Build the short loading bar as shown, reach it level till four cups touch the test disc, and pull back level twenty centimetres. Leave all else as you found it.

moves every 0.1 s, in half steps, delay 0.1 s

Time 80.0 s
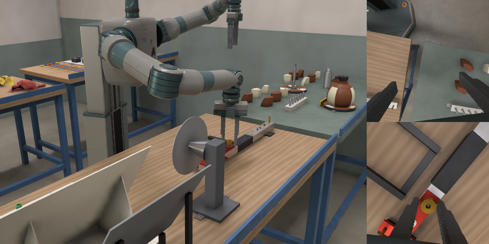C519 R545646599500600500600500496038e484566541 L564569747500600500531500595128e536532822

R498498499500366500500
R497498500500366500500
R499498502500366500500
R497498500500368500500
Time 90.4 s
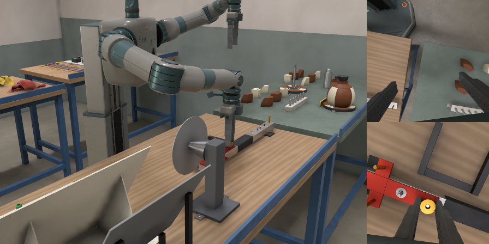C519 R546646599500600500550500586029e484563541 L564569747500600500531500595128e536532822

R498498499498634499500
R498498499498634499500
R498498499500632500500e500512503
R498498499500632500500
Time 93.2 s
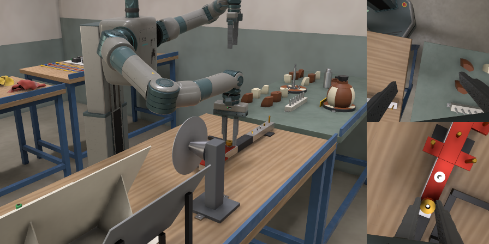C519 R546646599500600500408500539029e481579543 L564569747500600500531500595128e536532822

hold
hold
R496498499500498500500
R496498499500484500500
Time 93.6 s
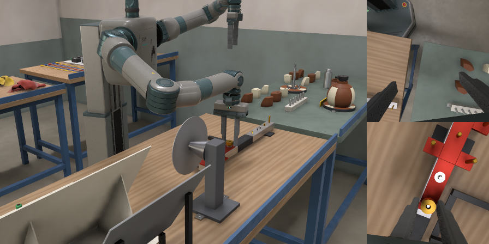C519 R546646598500600500408500539037e481579543 L564569747500600500531500595128e536532822

R497498500500464500500e506490499
R497500500500430500500
R497498500500400500500
R497498500500380500500
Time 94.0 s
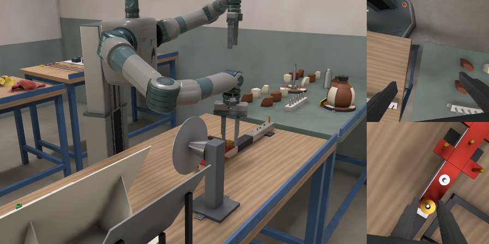C519 R546646598500600500401500514037e481578543 L564569747500600500531500595128e536532822

R497498500500372500500
R498498499500368500500e506482499
R498498499500366500500
R498498499500366500500
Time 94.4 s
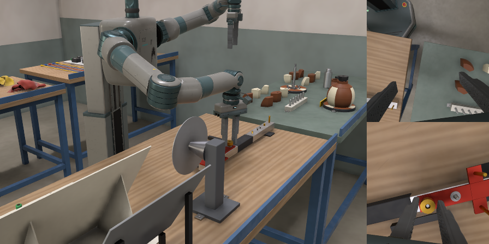C519 R545646599500600499419499441037e482575542 L564569747500600500532500595128e536532822

R497498500503366500500e504480498
R497500500502366501500
R498498499500366500500
R497498500500366500500
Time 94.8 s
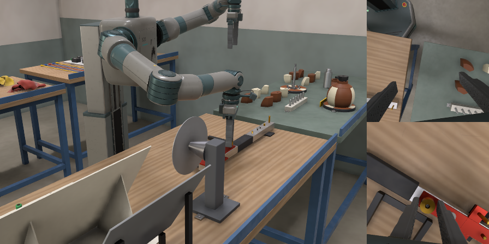C519 R545646598500600500486500401037e483572542 L564569747500600500531500595128e536532822

R497498500500366500500
R497498500502368501500
R498498499502368501500e506482499
R498498499502366501500
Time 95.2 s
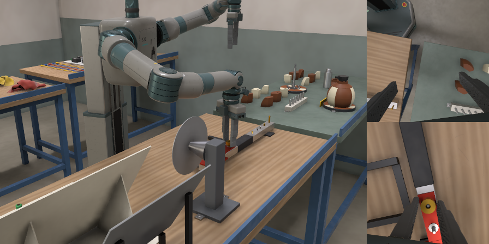C519 R545646599500600500561500421037e483569542 L564569747500600500531500595128e536532822

R498498499500366500500
R498498499500366500500
R497498500500366500500
R497498500502366501500e506486502
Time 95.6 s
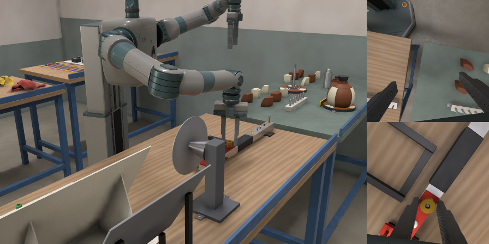C519 R546646598500600499599500488037e484567541 L564569747500600500531500595128e536532822

R497498500502366501500
R498498499502366501500
R498500499500366500500
R498500499500368500500e506486502
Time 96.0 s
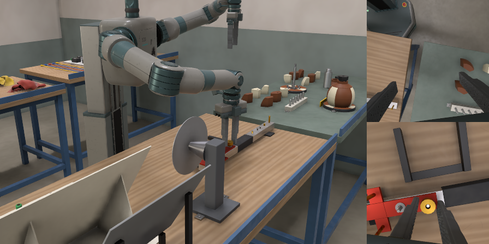C519 R546646599500600500577500563037e484564541 L564569747500600500531500595128e536532822

R497498500500368500500
R497496500500376500500
R497498500500390500500
R497500500500416500500
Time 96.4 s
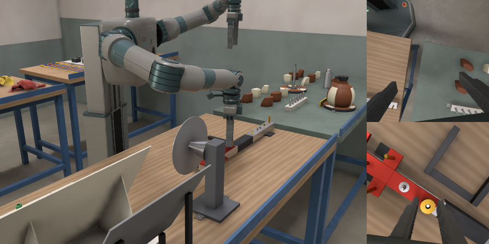C519 R545646599500600500512500599037e485562541 L564569747500600500531500595128e536532822

R498498499500444500500
R498498499500470500500
hold
R497498500500496500500
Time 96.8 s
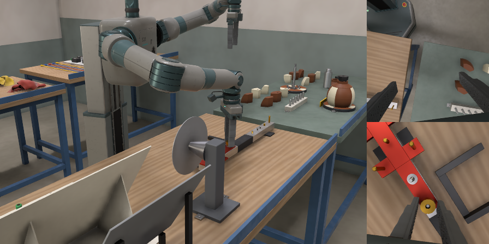C519 R546646599500600500479500598037e485561541 L564569747500600500531500595128e536532822

hold
hold
R497498498500500500463
hold
hold
